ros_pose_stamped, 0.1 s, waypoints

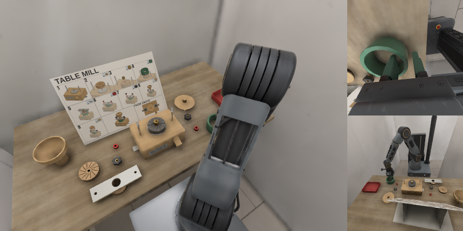R 279 -298 44, 0 0 -100, -100 0 0, 34. Base. Camera 7 127 662, 56 -33 -76, -51 -86 0
pose: {position: {x: 0.2794, y: -0.2976, z: 0.0441}, orientation: {x: 0.709, y: -0.706, z: 0.002, w: 0.000}}
gripper: {position: 0.0342}
base: {forward: 0.0000, left: 0.0000, turn_left: 0.000}

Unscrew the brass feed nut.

pose: {position: {x: 0.2862, y: -0.2832, z: 0.1077}, orientation: {x: 0.710, y: -0.704, z: 0.004, w: -0.002}}
base: {forward: -0.0001, left: 0.0000, turn_left: -0.001}
